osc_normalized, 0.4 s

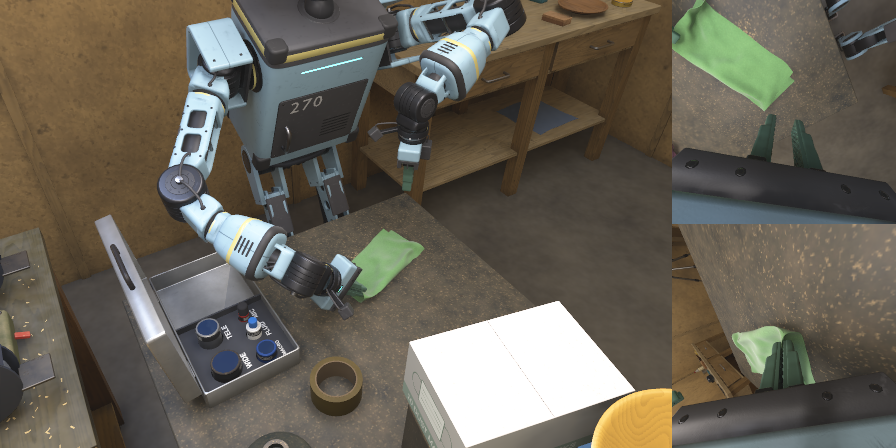R 546 -161 30, -11 70 -70, 10 -70 -71, 2. L 423 49 174, 0 0 -100, -72 69 0, 22. Base. Camera 1238 -627 930, -66 39 -65, 51 86 0

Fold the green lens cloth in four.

[0.046, 0.028, -0.036, -0.005, -0.011, 0.137, 0.95, 0.000, 0.000, 0.000, 0.000, 0.000, 0.000, 0.60, 0.000, 0.000, 0.000]
